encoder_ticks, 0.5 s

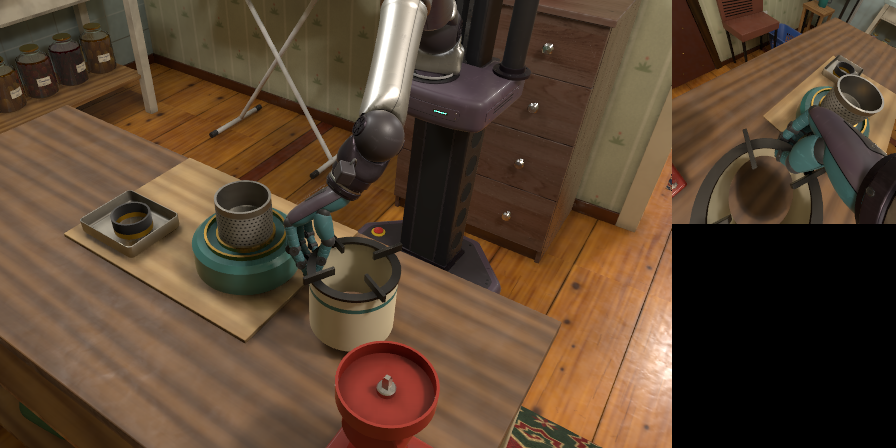R joints -17 52 7 69 133 -46 -55, 709 166 124, 29 30 -91, 40 -90 -17, 0, tips 15 38 123, 21 52 125, 3 53 125, -13 49 122, -28 50 110. Torso joints 622. Camera 1244 607 771, -63 -46 -63, -60 80 2
1860,2642,2127,2837,3565,1519,1419,0,15,38,123,21,52,125,3,53,125,-13,49,122,-28,50,110,622

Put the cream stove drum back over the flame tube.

1927,2513,2150,2843,3626,1423,1321,0,17,54,118,20,42,121,4,47,123,-12,45,120,-28,51,109,622
